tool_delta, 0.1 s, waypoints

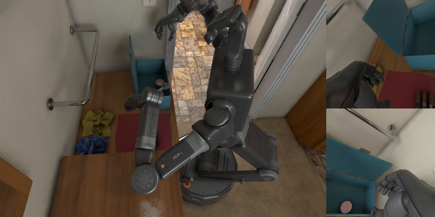R 33 665 956, 1 100 0, -96 1 27, 36, tips 15 21 124, 21 72 126, 4 72 126, -13 73 121, -28 75 109. L -87 835 616, 0 100 0, 73 0 -68, 40, tips 15 -19 125, 21 -74 125, 4 -75 125, -12 -75 122, -28 -78 109. Base. Camera 1021, 3 80 60, 100 -3 0

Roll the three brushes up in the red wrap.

R502493496500499500499t500500500i500500500m500500500l500500500 L500506498501500502501t500500500i500501500m500501501r500500500l500500500 B438505579
